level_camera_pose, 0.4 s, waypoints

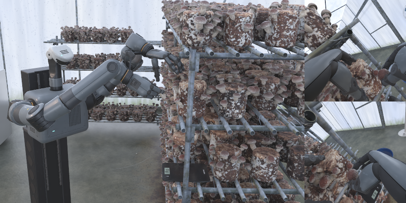R 35 381 1362, 69 43 58, 50 30 -81, 12, tips 17 26 124, 25 65 125, 6 45 64, -14 43 56. L 75 322 1415, 41 89 -20, -74 46 50, 96, tips 17 13 122, 29 -102 125, 6 -104 125, -18 -107 121. Camera 1664, 1 30 95, 100 -2 0
R509595591569543558550530419012t500500500i500500500m500500500r500500500 L519581604541589480426546550096t500500500i500500500m500500500r500500500

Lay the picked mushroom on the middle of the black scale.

R507606592558560555562512422000t502507499i499492498 L508579616541589480426545550096i501496499m500497500
